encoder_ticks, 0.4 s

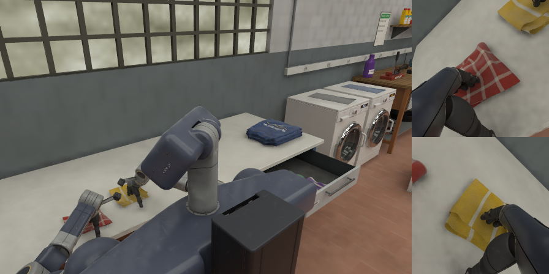R joints 16 68 -62 48 38 -61 31, 719 -143 817, 0 0 -100, 100 -2 0, 96, tips 15 -13 123, 21 106 124, 4 107 125, -13 107 121, -29 104 102. L joints 20 65 -72 70 34 -70 46, 642 80 817, 0 0 -100, -100 2 0, 96, tips 15 12 123, 21 -105 124, 4 -106 125, -13 -106 121, -27 -102 104. Torso joints 491. Base. Camera -338 300 1611, 71 -58 -40, -64 -77 0
2226,2826,1339,2597,2477,1348,2398,96,15,-13,123,21,106,124,4,107,125,-13,107,121,-29,104,102,2270,2786,1232,2849,2430,1247,2576,96,15,12,123,21,-105,124,4,-106,125,-13,-106,121,-27,-102,104,491,0,0,2048

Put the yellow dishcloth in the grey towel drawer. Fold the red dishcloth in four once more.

2225,2828,1340,2594,2480,1347,2396,96,15,-13,123,21,106,124,4,106,125,-13,107,122,-29,105,102,2292,2888,1079,2847,2547,1311,2660,96,15,11,123,21,-105,124,4,-106,126,-12,-106,121,-28,-104,103,489,0,0,2048
